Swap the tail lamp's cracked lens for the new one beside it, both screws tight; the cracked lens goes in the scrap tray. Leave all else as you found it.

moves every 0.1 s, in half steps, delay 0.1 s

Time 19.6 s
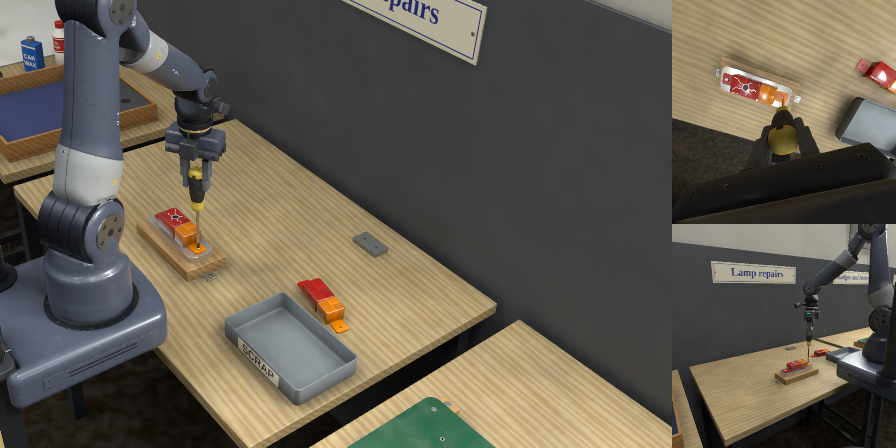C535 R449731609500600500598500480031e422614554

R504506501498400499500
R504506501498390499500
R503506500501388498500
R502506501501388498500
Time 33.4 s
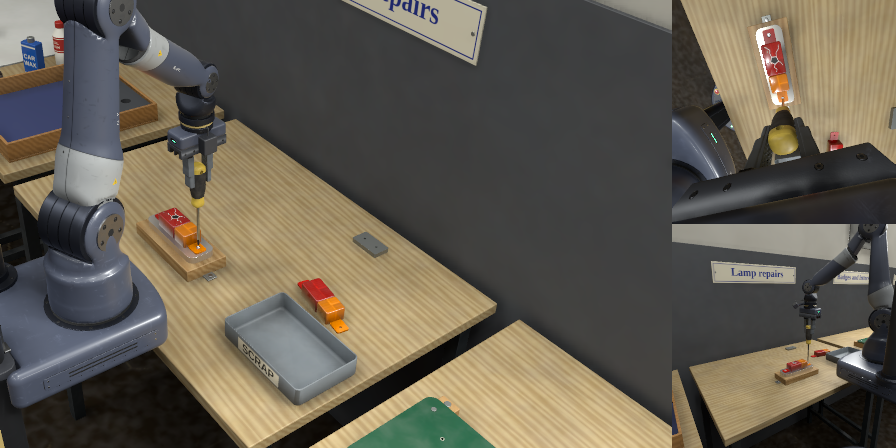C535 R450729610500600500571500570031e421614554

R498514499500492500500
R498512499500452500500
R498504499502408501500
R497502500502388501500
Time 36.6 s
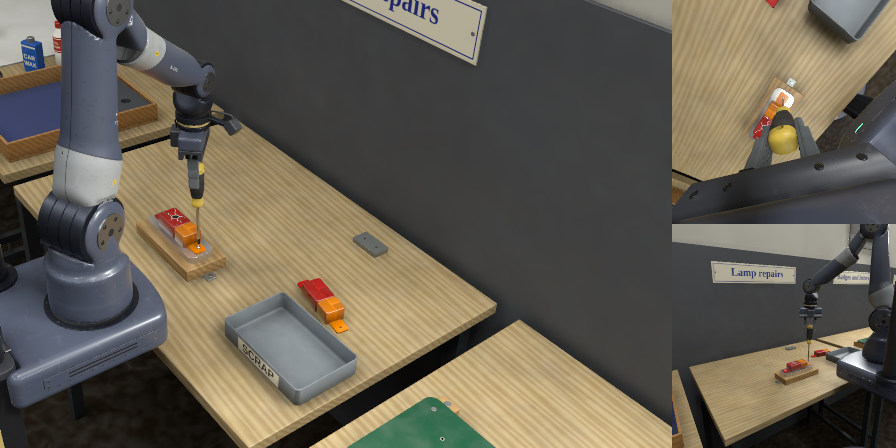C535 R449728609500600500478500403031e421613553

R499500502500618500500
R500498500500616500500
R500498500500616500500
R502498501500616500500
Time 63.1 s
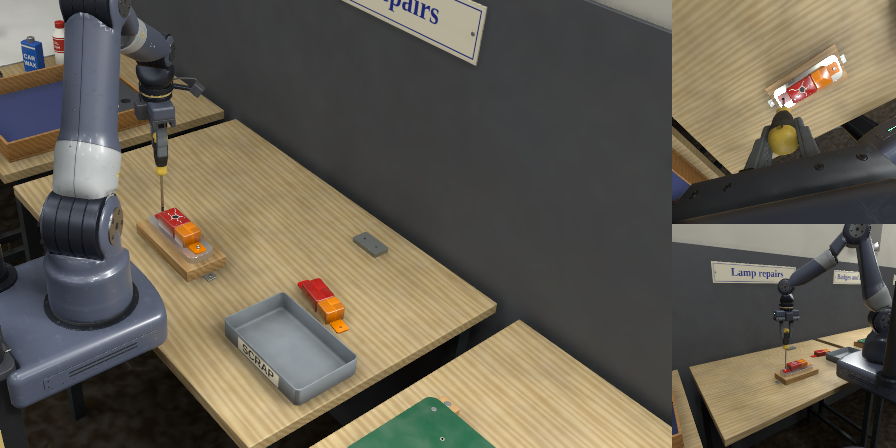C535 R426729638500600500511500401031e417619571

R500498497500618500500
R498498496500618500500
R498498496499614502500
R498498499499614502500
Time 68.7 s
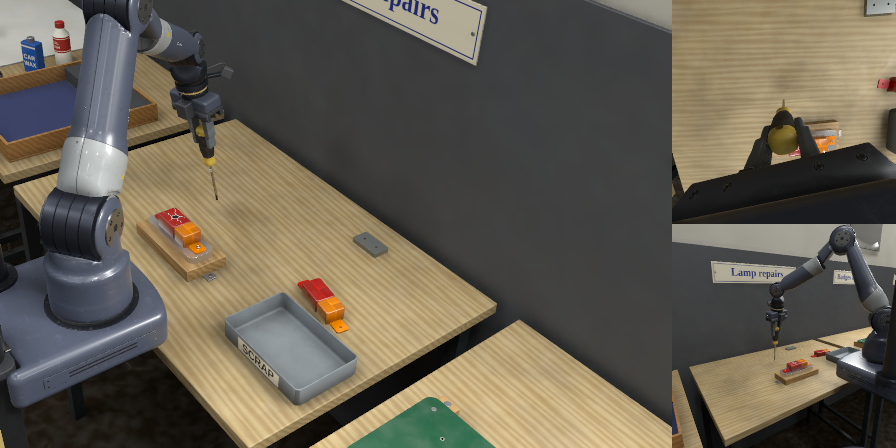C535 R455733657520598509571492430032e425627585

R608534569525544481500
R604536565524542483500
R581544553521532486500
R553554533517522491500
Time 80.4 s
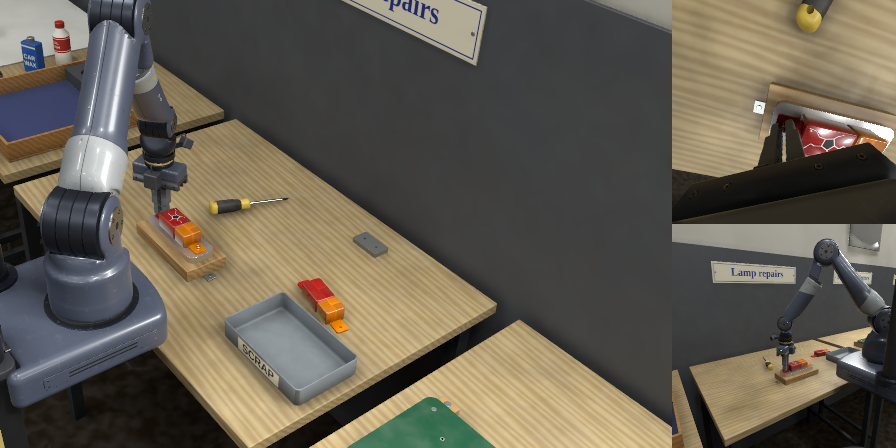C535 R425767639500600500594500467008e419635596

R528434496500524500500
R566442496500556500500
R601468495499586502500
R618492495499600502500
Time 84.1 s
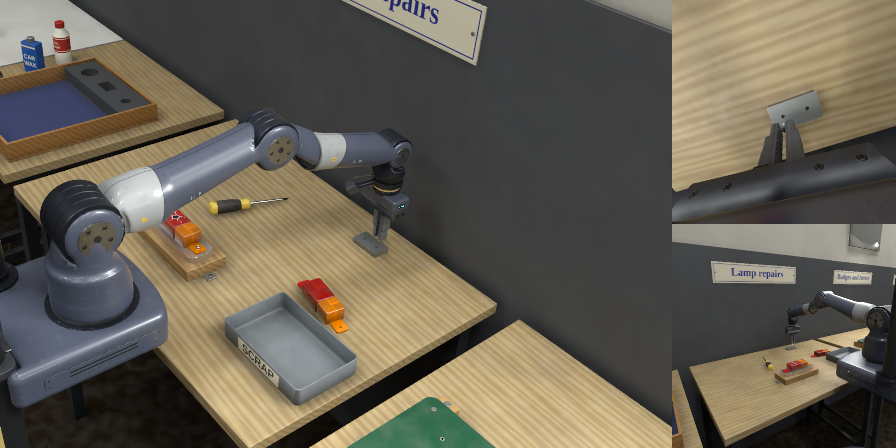C535 R550774634499600500441499581008e485687588

R495508496
R494514495500502497500
R494516495
R495516496
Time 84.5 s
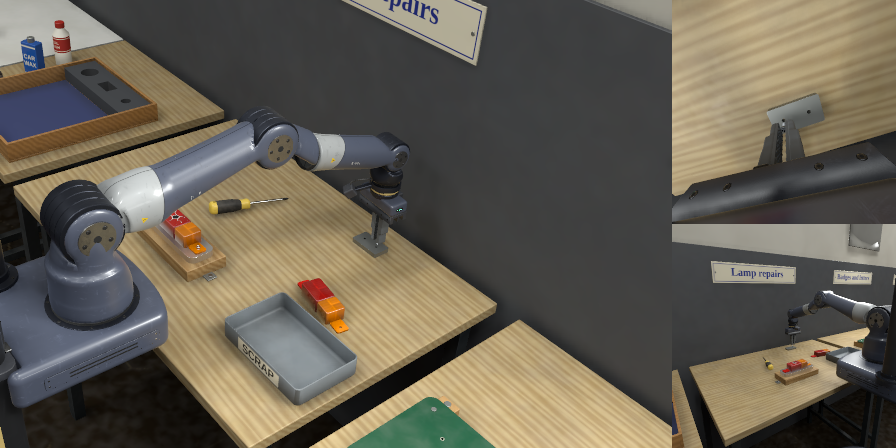C535 R549777634501600500442500581008e484686588

R497514498
R498508499
hold
hold
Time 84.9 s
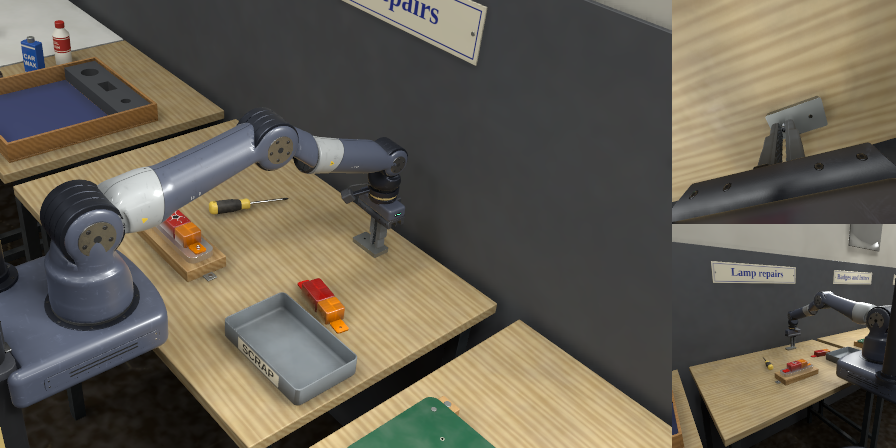C535 R548779634501600500442500581008e485688588

R500500497
R500504497
R498506499
R498508499
R498506499
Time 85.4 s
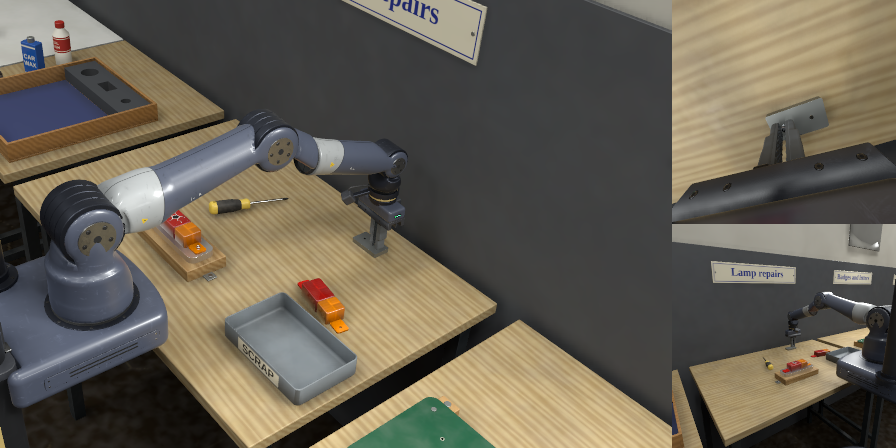C535 R548781634501600500442500581008e485689588

R500504497
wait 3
R498500499
R498498499
hold
R500496497
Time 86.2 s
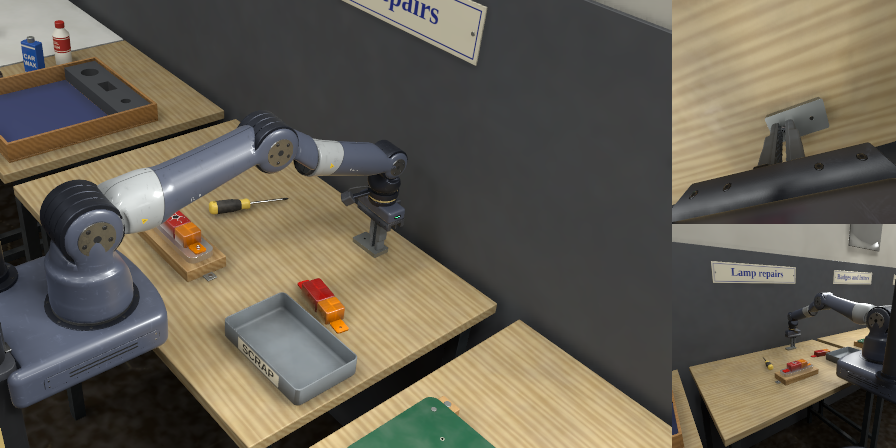C535 R548781634501600500442500581008e485689589

R500496497500500500510
R498496499500500500509
R498498499
hold
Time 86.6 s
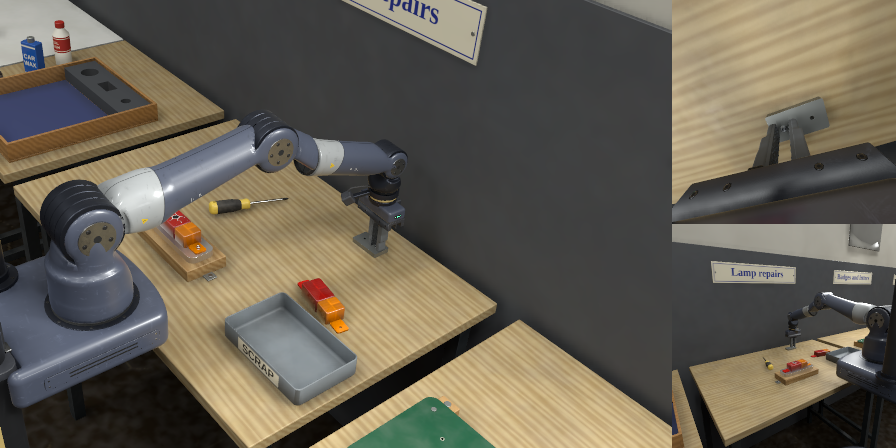C535 R548781634500600500442500581017e485689588

hold
hold
R498486499
R494472498500502500500
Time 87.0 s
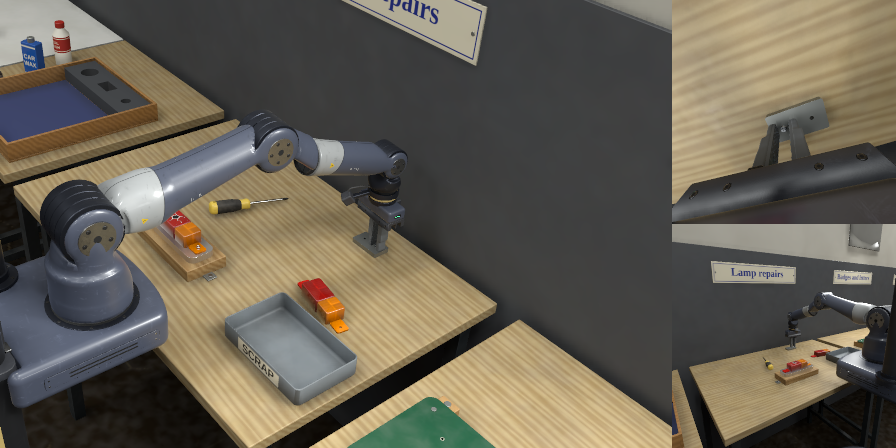C535 R548781634500600500442500581017e485688588

R479462494500514500500
R459460488500528500500
R439466483500542500500
R426478481502552501500
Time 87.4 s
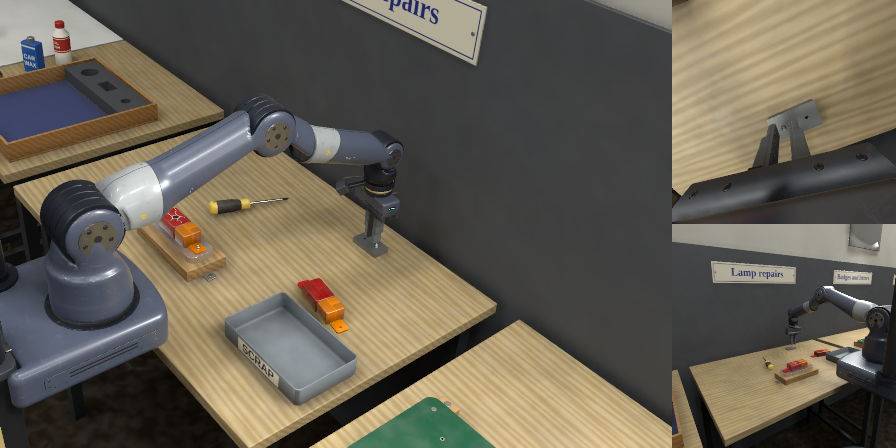C535 R540772632501600500459501591017e480672587

R414484476502560501500
R406484475500568500500
R392482472500576500500
R384480470500580503500
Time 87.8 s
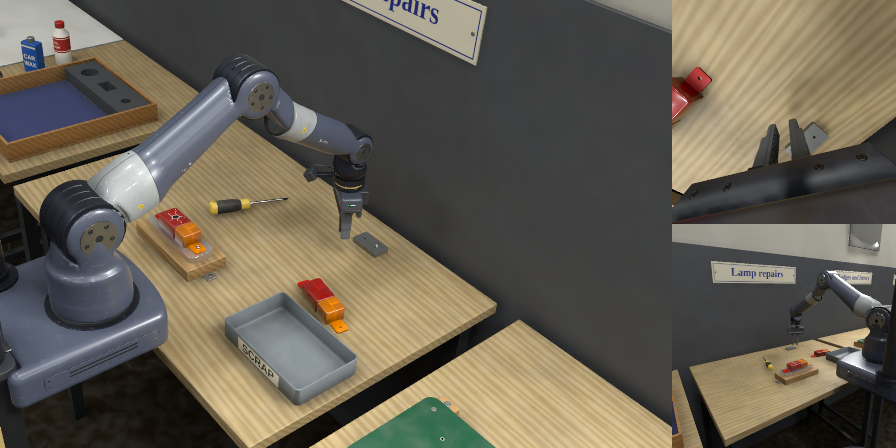C535 R523769628501600500501500600017e470654586

R383480468500582503500
R385482469499582502500
R382482469499584502500
R381480468502584501500
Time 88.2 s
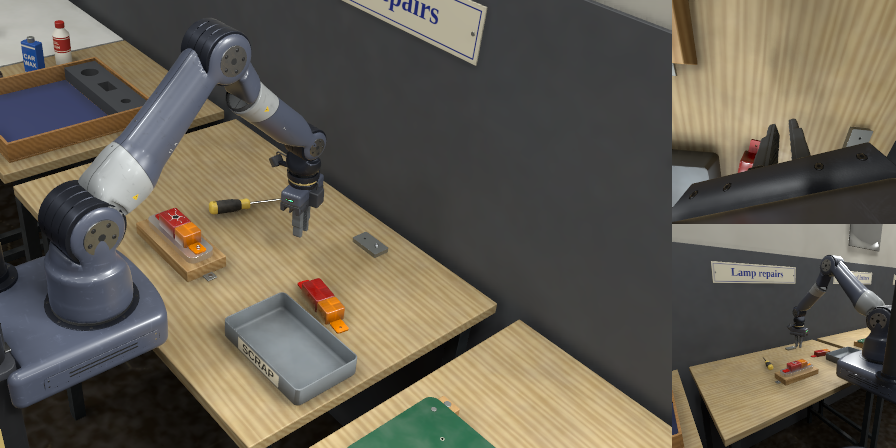C535 R497765621501600500559499581017e457639583

R383480468502584501500
R382480469500584503497
R382482469500584503500
R385484469500582503500
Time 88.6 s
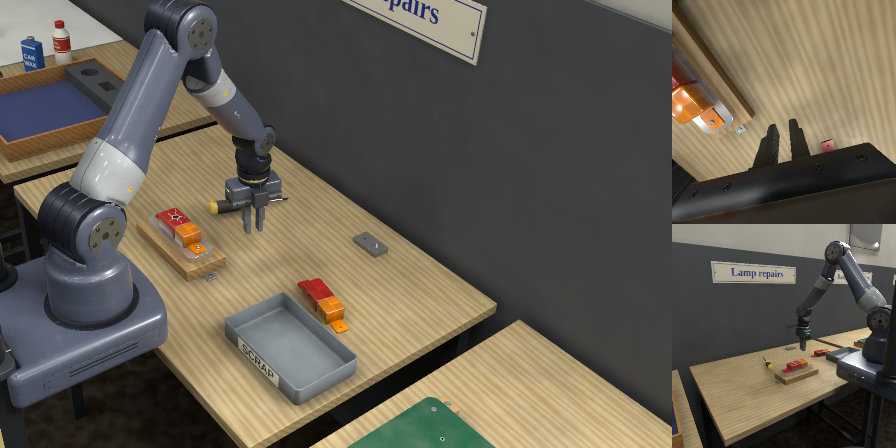C535 R468760614501600500597499522014e443629579

R394492471499576502500
R410502476499564502500
R445512485502540501500
R479518494502516501500
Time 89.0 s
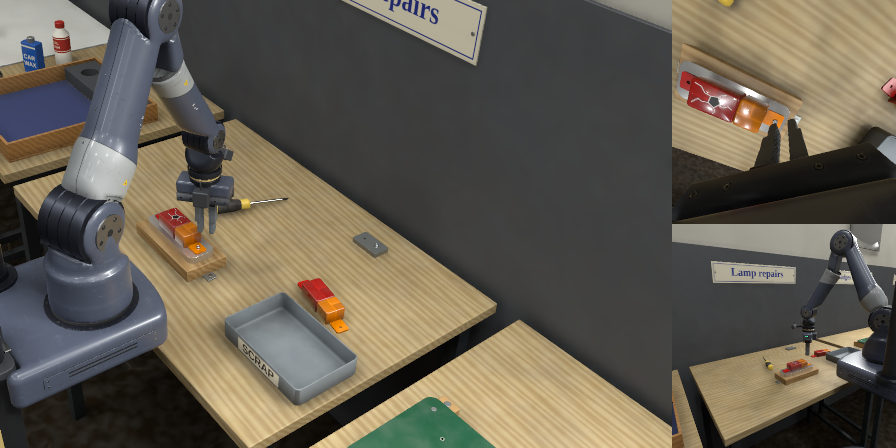C535 R450760610501600500598499479014e433625578

R497512498499506502500
hold
R501500498
hold
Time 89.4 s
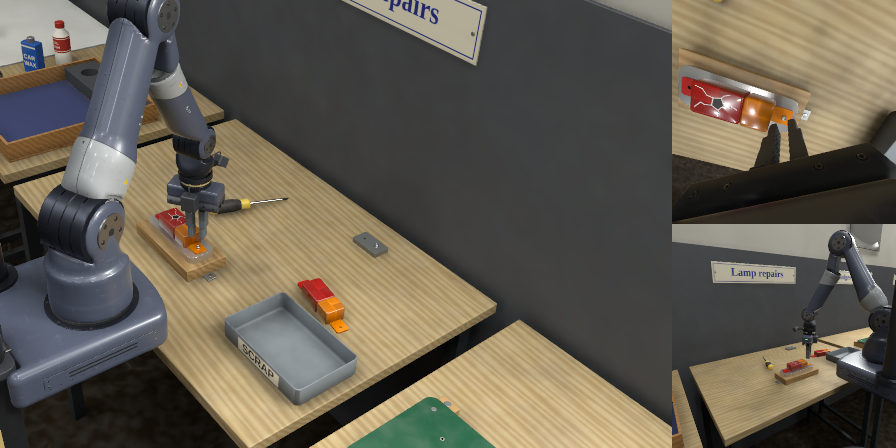C535 R449762609500600500597499474014e434626580

hold
hold
hold
hold
R501500498
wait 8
R501502496
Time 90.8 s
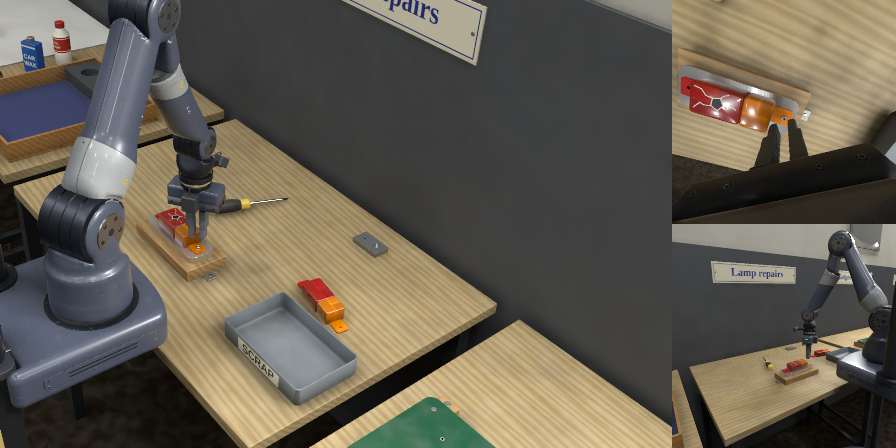C535 R449763610500600500597500474014e434626580

R502508491
R501520493
R501532498
R502532501
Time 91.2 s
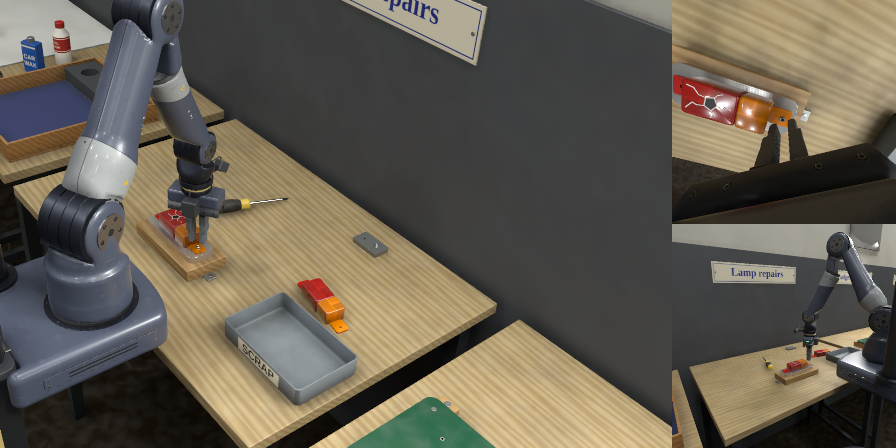C535 R449767609500600500597500474014e436629583

R502524504503500500500
R500516503
R500512500
hold
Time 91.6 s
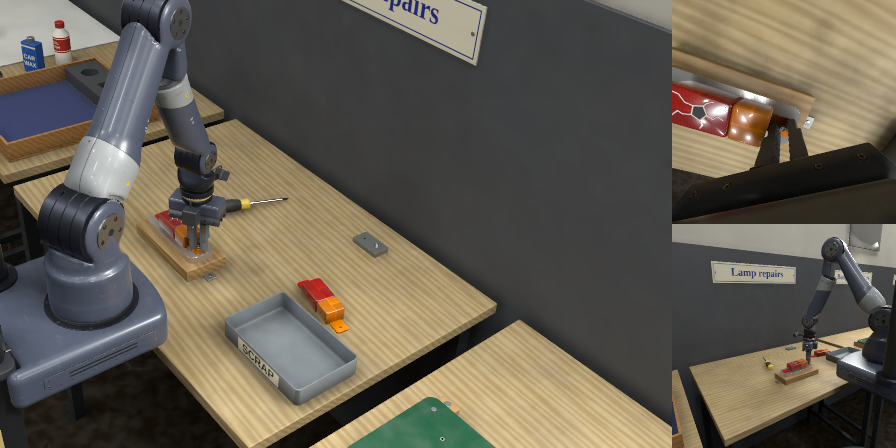C535 R449771610500600501597500474014e437632587

hold
R501502498500500500486
hold
hold
hold
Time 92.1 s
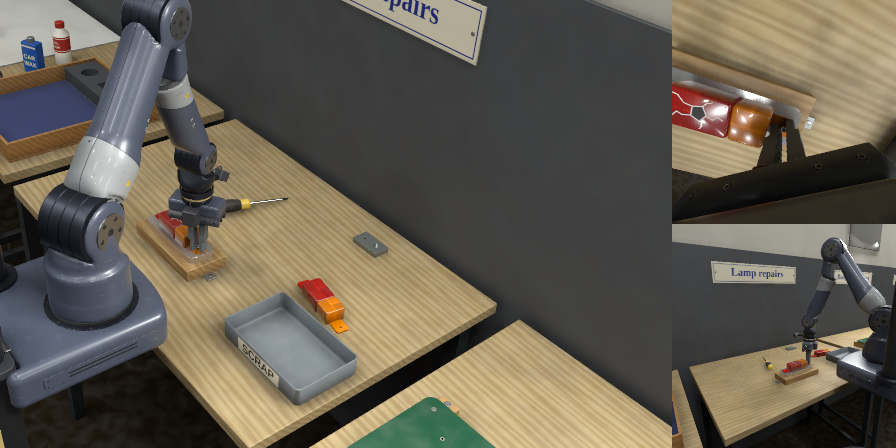C535 R449771610500600500597500474008e437632587

hold
hold
R501500498500452500500
R501498498498406499500
R501498498500392497500
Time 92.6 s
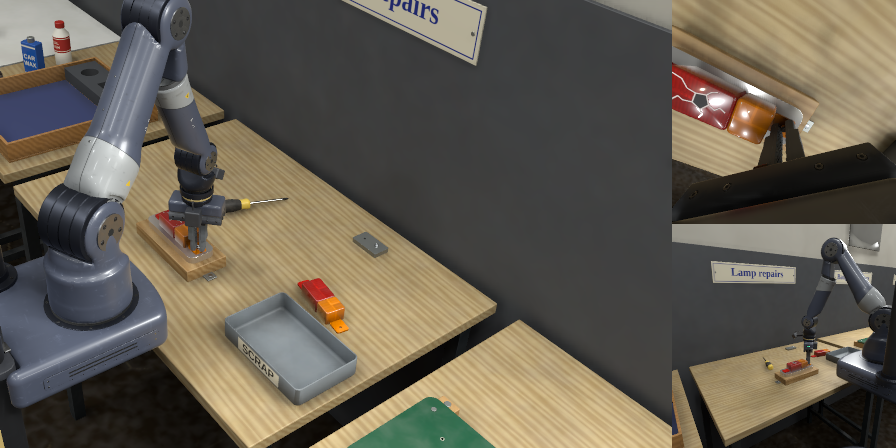C535 R449771610500600500600500509008e437632587

R501498498501390498500
R501498498500390500500
R501498498500390500500
R501498498500392500500
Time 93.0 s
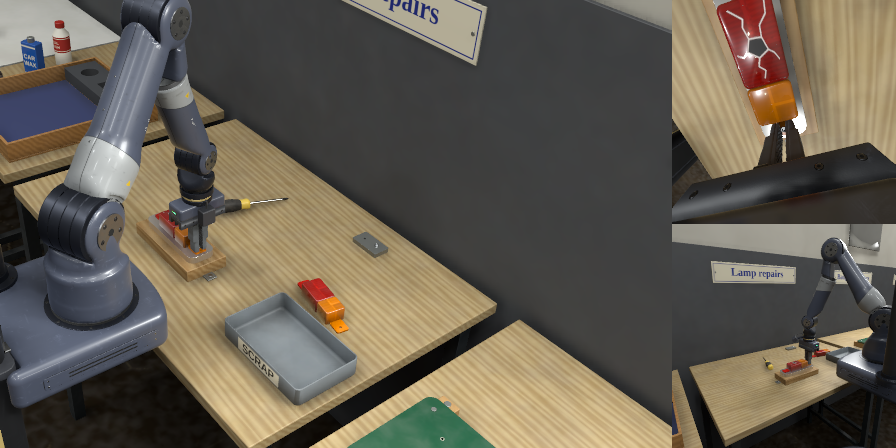C535 R449771610500600500561500580008e437632587

R500498497501388498500
R500498497500390497500
R500498497498388499500
R500498497498390499500
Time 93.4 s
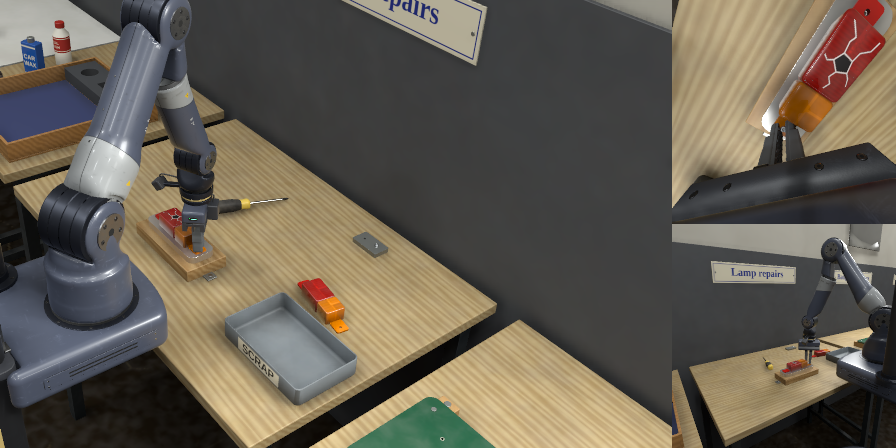C535 R449771610500600500470500596008e437632587

R500498497500390500500
R500498497500390500500
R500498497498388499500
R500498497498388499500
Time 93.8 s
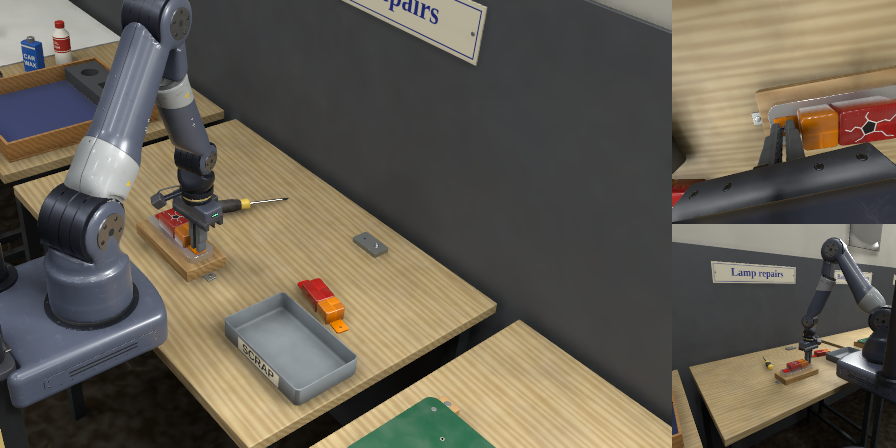C535 R449771610500600500414500551008e437632587

R500498497500390500500
R500498497500388500500
R500498497500388497500
R500498497500390497500
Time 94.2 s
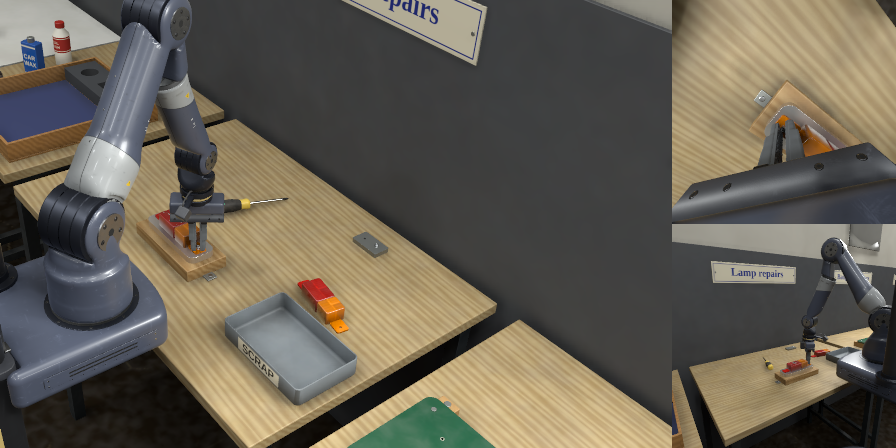C535 R449771610500600500405500470008e437632587

R500498497500392500500
R500498497500390500500
R500498497500388497500
R500498497500388497500
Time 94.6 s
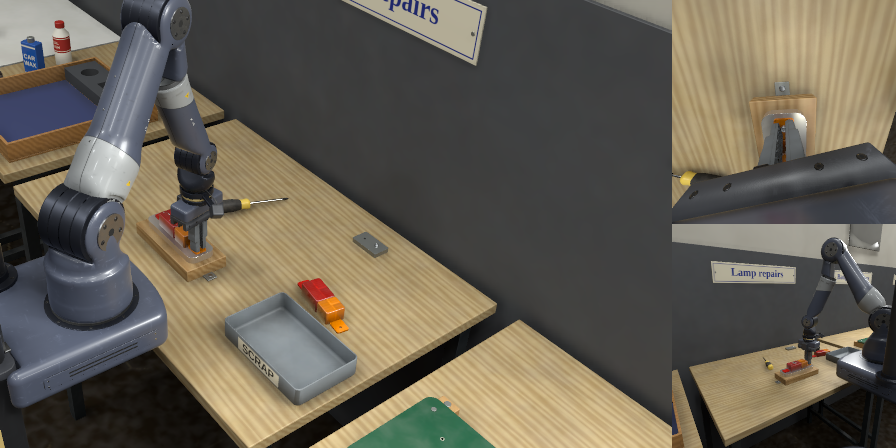C535 R449771610500600500458501409008e437632587

R500498497500390500500
R501498498500390500500
R501498498500392500500
R501498498500390500500
